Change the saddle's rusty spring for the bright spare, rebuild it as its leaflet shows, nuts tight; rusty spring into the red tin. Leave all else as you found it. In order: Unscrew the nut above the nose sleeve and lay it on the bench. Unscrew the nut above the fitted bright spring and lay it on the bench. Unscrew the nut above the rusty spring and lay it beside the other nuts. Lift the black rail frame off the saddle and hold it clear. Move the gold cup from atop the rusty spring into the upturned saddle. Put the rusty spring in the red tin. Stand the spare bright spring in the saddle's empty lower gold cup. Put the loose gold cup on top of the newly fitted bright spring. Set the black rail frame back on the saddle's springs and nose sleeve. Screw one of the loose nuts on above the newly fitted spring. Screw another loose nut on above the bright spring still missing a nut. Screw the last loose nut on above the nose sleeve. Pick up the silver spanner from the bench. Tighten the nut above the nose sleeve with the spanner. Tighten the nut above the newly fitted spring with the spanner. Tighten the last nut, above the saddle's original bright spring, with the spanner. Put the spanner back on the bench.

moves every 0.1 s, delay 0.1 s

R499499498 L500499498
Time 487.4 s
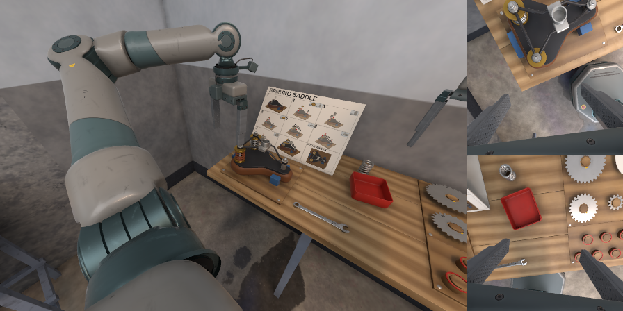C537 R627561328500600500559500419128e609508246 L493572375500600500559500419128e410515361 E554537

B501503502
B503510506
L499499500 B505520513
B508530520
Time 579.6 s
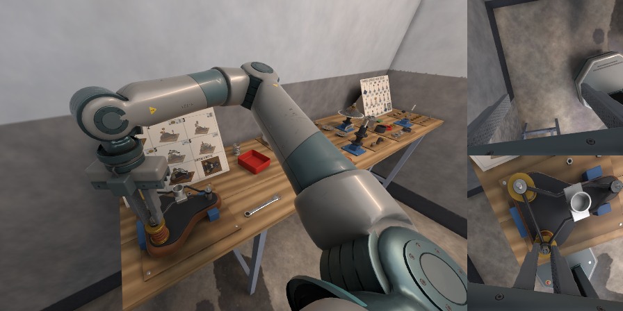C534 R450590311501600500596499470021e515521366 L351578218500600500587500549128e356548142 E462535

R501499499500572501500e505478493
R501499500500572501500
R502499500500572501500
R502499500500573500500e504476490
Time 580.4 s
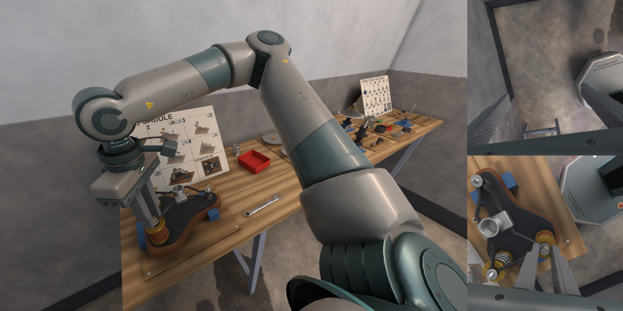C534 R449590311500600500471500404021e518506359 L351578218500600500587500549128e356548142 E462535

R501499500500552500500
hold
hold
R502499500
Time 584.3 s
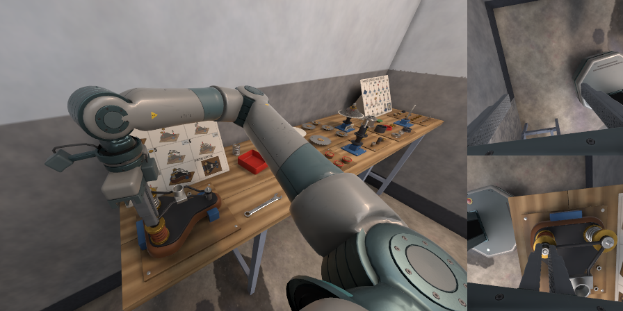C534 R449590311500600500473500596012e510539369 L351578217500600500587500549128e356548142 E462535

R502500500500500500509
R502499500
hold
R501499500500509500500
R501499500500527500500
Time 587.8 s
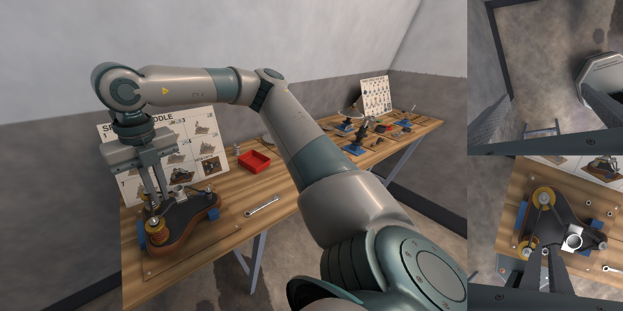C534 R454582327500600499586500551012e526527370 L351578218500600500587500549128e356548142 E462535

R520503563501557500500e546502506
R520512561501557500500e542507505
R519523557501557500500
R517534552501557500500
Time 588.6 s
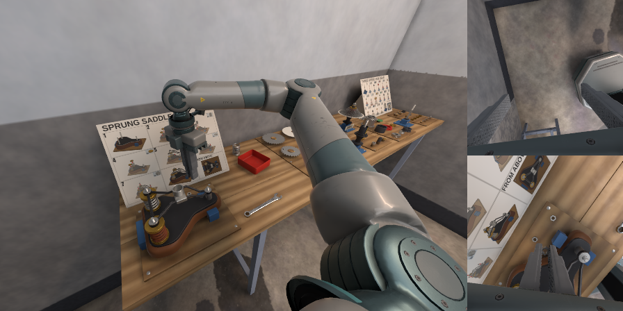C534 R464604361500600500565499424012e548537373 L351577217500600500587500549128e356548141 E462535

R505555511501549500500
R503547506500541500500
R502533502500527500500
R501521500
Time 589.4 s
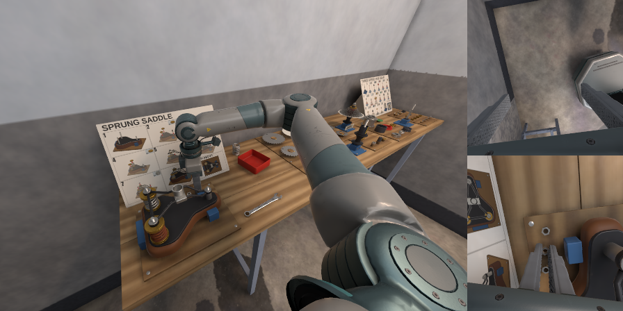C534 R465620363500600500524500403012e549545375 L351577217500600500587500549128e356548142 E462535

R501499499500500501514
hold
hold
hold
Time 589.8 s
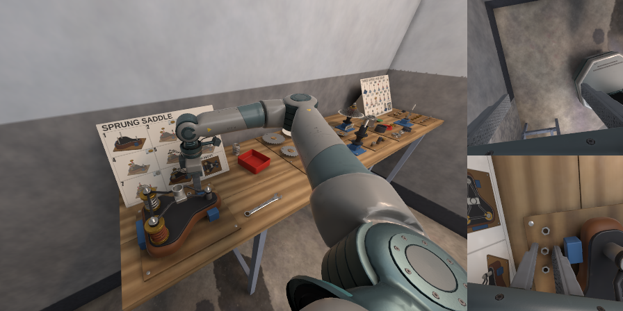C534 R465620363500600500524500403026e549545375 L351577217500600500587500549128e356548142 E462535

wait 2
R501492500 L506498505500500500460
R502483500 L512497511500500500460
R504466501 L523494523500500500460
R507452502 L532492533500500500460
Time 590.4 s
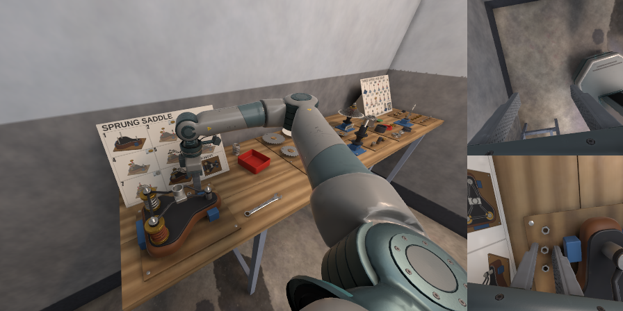C534 R465617363500600500524500403026e550543374 L353577220500600500587500549072e354547144 E462535

R514440505e512472495 L540491542500500500478
R522437508e519469493 L546491547
R532439513 L548491550500499500500
R541444516 L549491550e486472563
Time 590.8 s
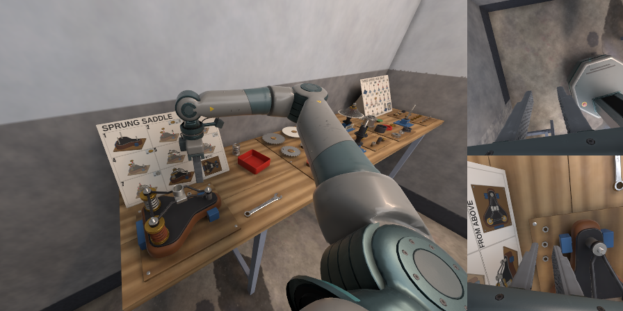C534 R470599365499600500524500403026e556534372 L366575233500600500587500549044e348541160 E462535

R551453519500500499500 L549491551
R557460521 L549491551
R561469523 L549492551
R563476525 L549493551
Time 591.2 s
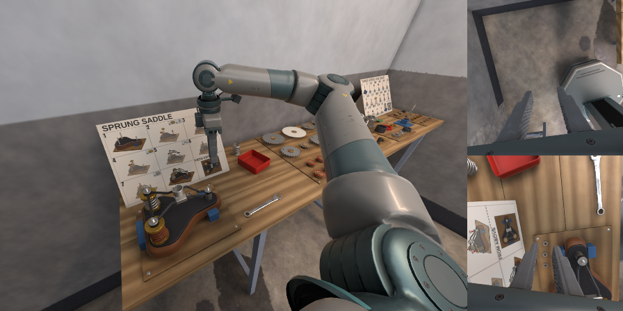C534 R486583371499600500524500403026e572531368 L382572250500600500587501550044e345531182 E462535

R563484525 L548494551
R560490523e545509484 L548494551e509475571
R548495518 L548495550
R534497512 L548495550
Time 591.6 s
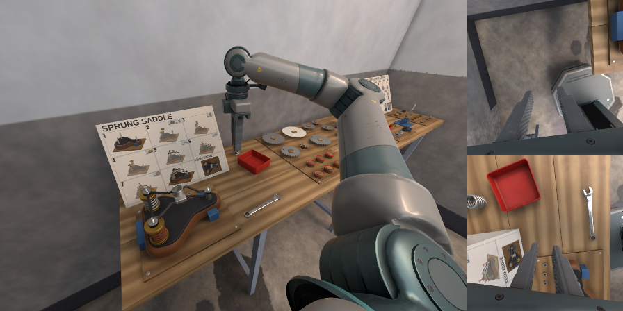C535 R508578380499600500524500403026e588535363 L399570269500600500587500550044e347523206 E462535

R518499506 L548496550
L547498550
L547499550
L548499550
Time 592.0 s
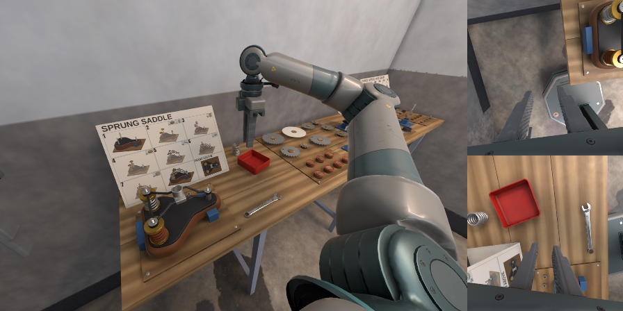C535 R512578382500600500524500403026e591536361 L413569284500600499587500550044e355517229 E462535

R500498498 L548500550e535488561
L548501550
L547503550501499500500
L546505550
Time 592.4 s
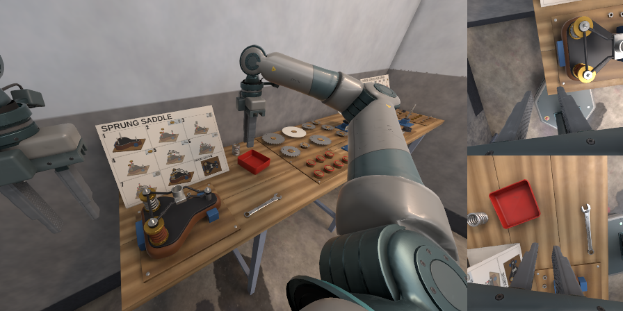C535 R512578382500600500524500403026e591536361 L429570301500600499587500550044e367513249 E462535

L546507550
L546510550
L546515548
L544521546
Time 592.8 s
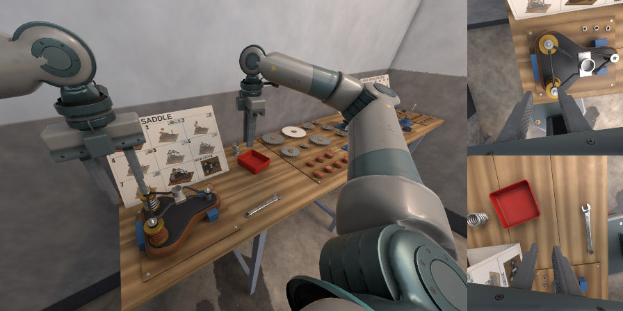C535 R512578382500600500524500403026e590536361 L447573320500600499586501550044e382514266 E462535

L538530541e539516539
L530536534
L519537521
L509534510
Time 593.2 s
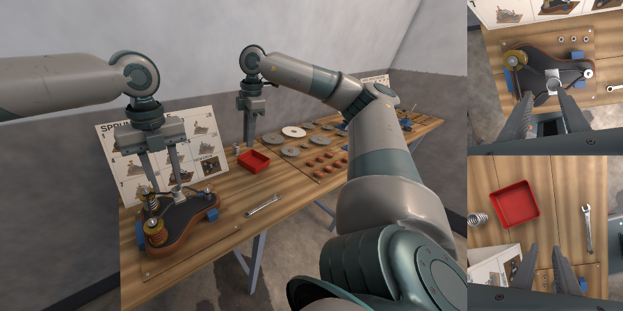C535 R512578382500600500524500403026e590536361 L457582331500600499586501550044e393520278 E462535

L502528502
L500521500
L500512499
hold
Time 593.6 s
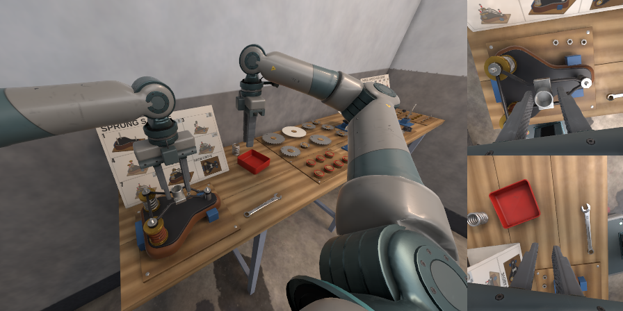C535 R512578382500600500524500403026e590536361 L459592333500600500586500550044e393524280 E462535

hold
hold
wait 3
R499498498 L498500498
R498498497
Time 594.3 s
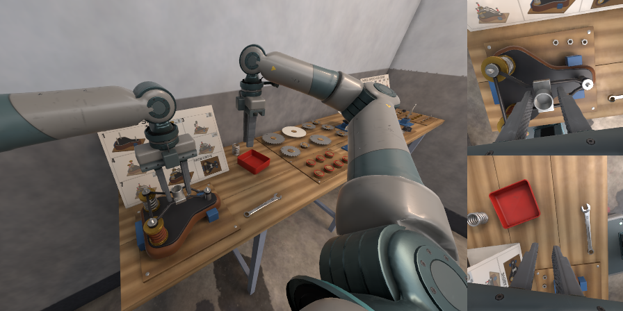C535 R512578382500600500524500403026e590536361 L459592333500600500586500550044e393525280 E462535

hold
L499499498
hold
hold
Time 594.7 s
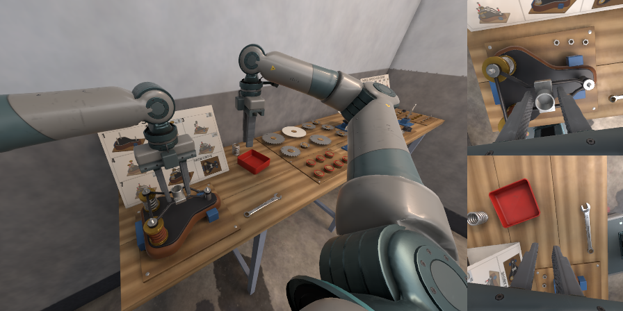C535 R512578381500600500524500403026e590535361 L458593333500600500586500550044e392525279 E462535

L500499498500500500460
L500499498500500500460
L499499498500500500465
hold
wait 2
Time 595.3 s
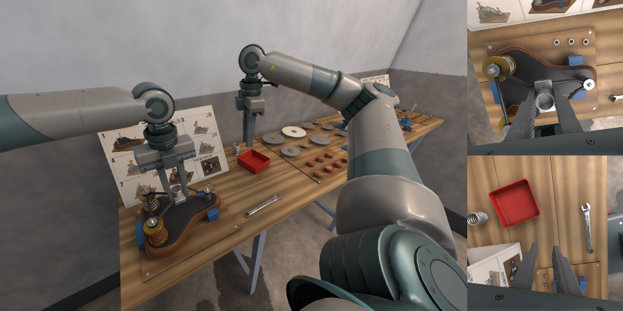C535 R512578381500600500524500403026e590535361 L458593333500600500586500550030e392525279 E462535

R500499498500500500532 L500494499
L500489499
L500483499
L499479498
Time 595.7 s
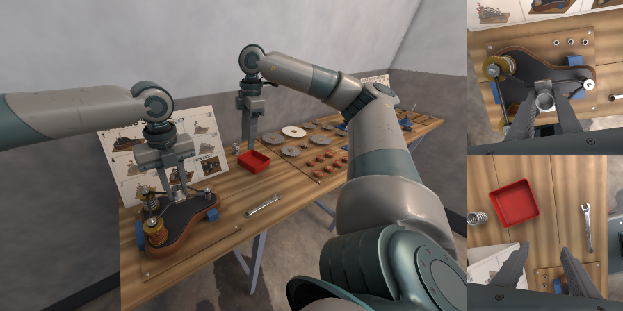C535 R512578381500600500524500403058e590535361 L458590333500600500586500550030e392524279 E462535

L498480497
R499499498 L493482495
R495499494 L480484491
R489499488 L466487486e475495480
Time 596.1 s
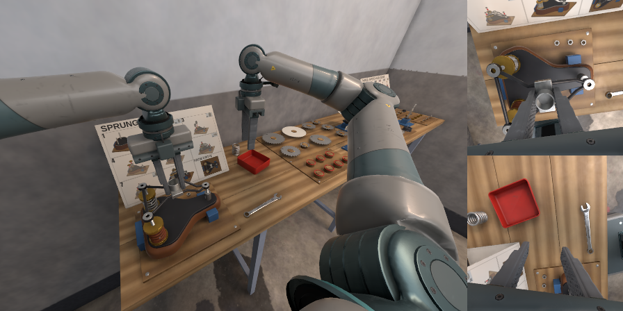C535 R511578381500600500524500403058e590535361 L456585332500600500586500550030e391521277 E462535

R479500476 L452489480e465497472
R469500465 L443491476e459499465
R461501455 L438492475e457503462
R457502450 L436493474e458505460
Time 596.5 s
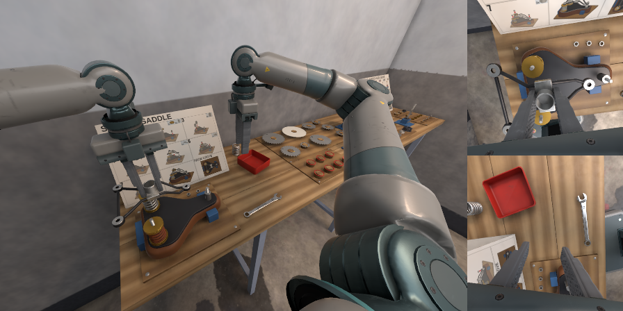C535 R503578372500600500524500403058e584533363 L439582326500600500586500550030e378520266 E462535

R456503447 L436493474e461505459
R455504446 L436493474e463505457
R455504446 L436493474e466506457
R454504446 L437494474e468507456
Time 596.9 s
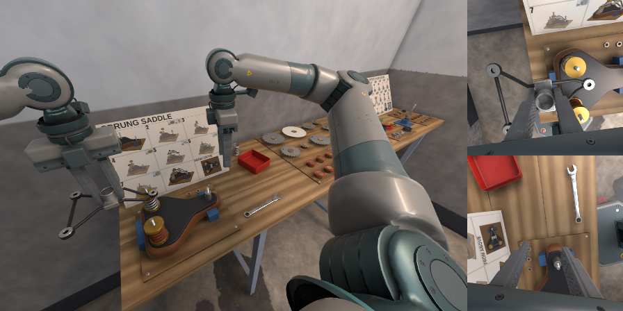C535 R486580353500600500524500403058e570528367 L415580317500600500586500550030e365522251 E462535

R454505446 L436495474e471507456
R454506446 L436495474
R454507447e438484501 L436494474
R455507447e436485498 L437494474
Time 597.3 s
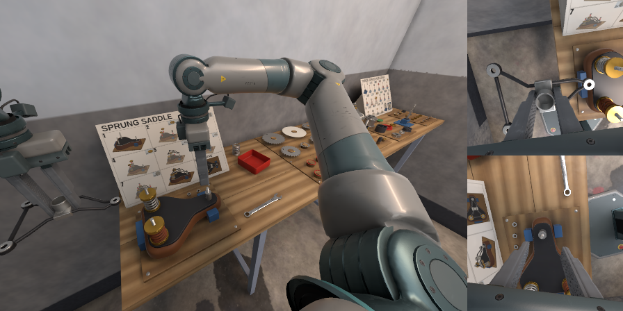C535 R473582338501600500524500403058e551522369 L397579310500600500586500550030e356524236 E462535

R455508447e434487495 L440495476
R456510447e433490492 L445495478
R457514449e434494490 L457496482
R461518454e439498489 L470496488
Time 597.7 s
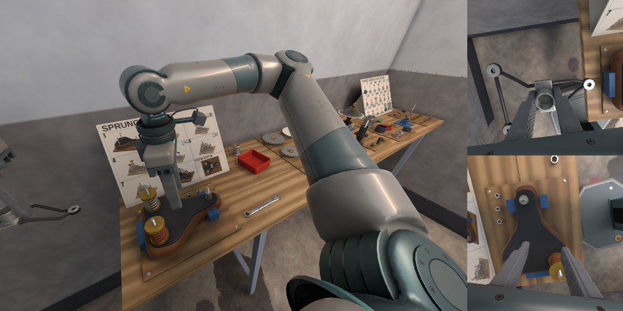C534 R456586319501600500524500403058e529517367 L377578302501600500586499550030e350527224 E462535

R470521465 L485497493
R481522477
R491520488 L500498499
R498516495
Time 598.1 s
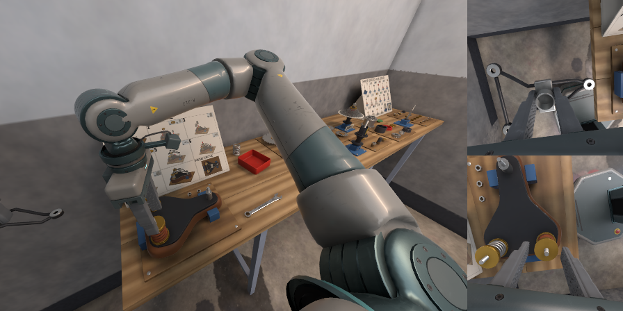C534 R449594311501600500524500403058e515518364 L374578301500600500586500550030e350527222 E462535

R501510498
hold
hold
hold
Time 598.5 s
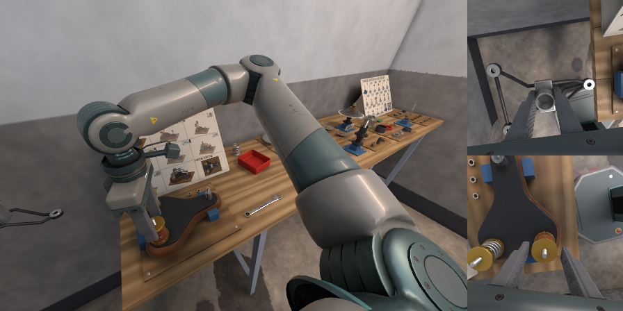C534 R449596311500600500524500403058e514520364 L374578301500600500586500550030e349527222 E462535

R501499500
hold
R501499501 L502498500
R502499501 L503498500
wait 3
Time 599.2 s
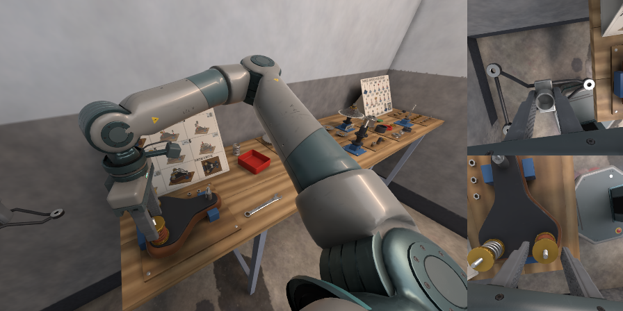C535 R450596311500600500524500403058e515520365 L374578301500600500586500550030e350527222 E462535

hold
R501500499500500500460
R501500500500500500460
R501500500500500500460
R501499500500500500490
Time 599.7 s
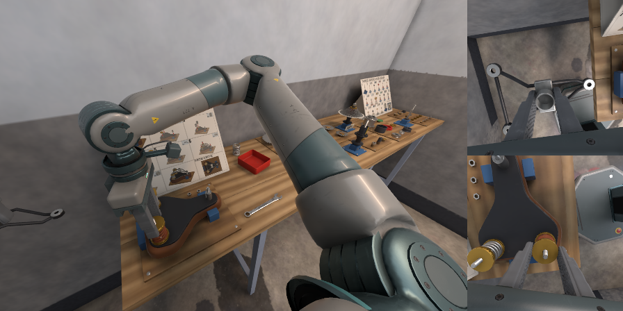C534 R450596311500600500524499403044e515520365 L374578301500600500586500550030e350527222 E462535

R501499500500500500490
R501499499500500500490
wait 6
R502499499
hold
hold
hold
R501493499
